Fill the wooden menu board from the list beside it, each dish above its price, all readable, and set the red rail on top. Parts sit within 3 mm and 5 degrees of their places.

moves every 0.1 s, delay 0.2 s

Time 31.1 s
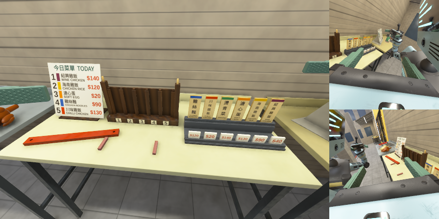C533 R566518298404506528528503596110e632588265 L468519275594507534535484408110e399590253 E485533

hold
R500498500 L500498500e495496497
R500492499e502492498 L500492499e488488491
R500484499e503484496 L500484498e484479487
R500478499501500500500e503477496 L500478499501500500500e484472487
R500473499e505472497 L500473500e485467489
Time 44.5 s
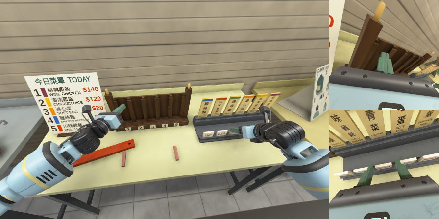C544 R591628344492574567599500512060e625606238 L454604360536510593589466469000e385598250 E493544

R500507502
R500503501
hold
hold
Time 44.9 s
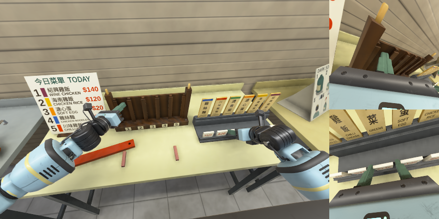C544 R590633345492574567599500512060e623608238 L454604362536510593589466469000e385597251 E493544

R500500500500500500480
hold
hold
hold
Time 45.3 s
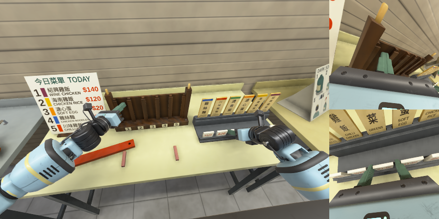C544 R590634346492574567599500512052e623608238 L454604362536511593589466469000e385597251 E493544

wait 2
R500494500
R500486500
R500472500
R497463500
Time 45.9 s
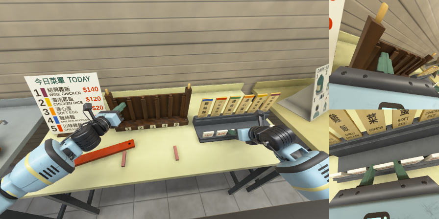C544 R590633345492574567599500512051e623608238 L454604362536511593589466469000e385597251 E493544

R485459500
R472462501
R459471501
R451481501
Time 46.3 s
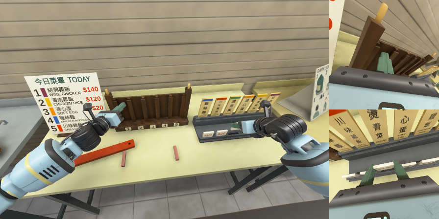C544 R588619346492574567599500512051e625604244 L454604362536510593589466469000e385597251 E493544

R448486501
R448486502
R448485502e474497539
R448486501e482485542
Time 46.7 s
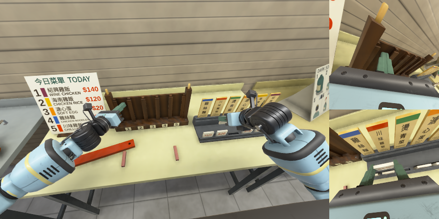C544 R568609346492574567599500512051e616607258 L454604362536511593589466469000e385597251 E493544

R449486501499500500500e483479542
R449486501e480476542
R449486501e477474540
R448487501e473472539
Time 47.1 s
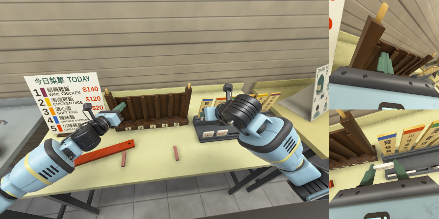C544 R546602346493574567599499512051e606602275 L454603362536511593589466469000e385597251 E493544

R447485501500500501500e470469537
R448486501e468467535
R448486501e466464531
R448486501e463462528
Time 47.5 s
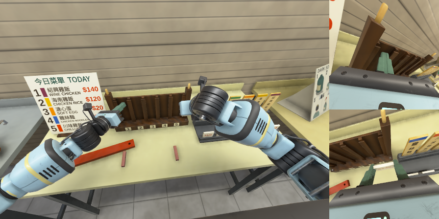C544 R523596347493574567599499512051e595590292 L454604362536510593589466469000e385597251 E493544

R448484502e461459524
R448486501e460458520
R448484501499499501500e459456515
R448485501e456458510
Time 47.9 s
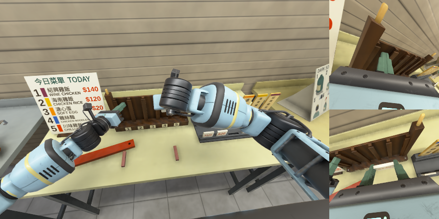C544 R501590347493574567599499512051e579574305 L454604362536511593589466469000e385597251 E493544

R448485502e453468504
R448485502
R448485503
R449485506
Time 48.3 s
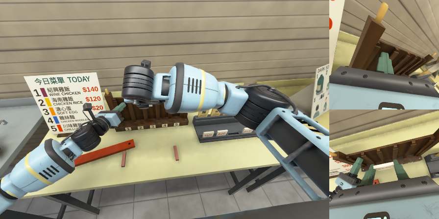C544 R479583348492575566599499512051e560557309 L454604362536511593589466469000e385597251 E493544

R456489516
R465492527
R478496531
R490499528501500501500
